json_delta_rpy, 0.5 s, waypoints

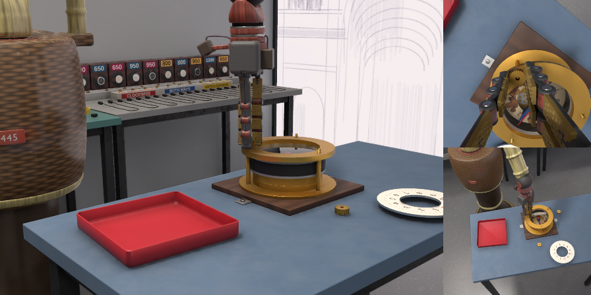R 436 412 111, 0 1 -100, -79 62 0, 22. Camera 1341 -67 334, -88 41 -23, 43 91 -1

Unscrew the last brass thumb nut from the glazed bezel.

{"arm": {"position": {"x": -1.2, "y": -0.8, "z": 0.1}, "rotation": {"roll": -0.5, "pitch": 0.1, "yaw": 68.7}, "grip": 0.11}}
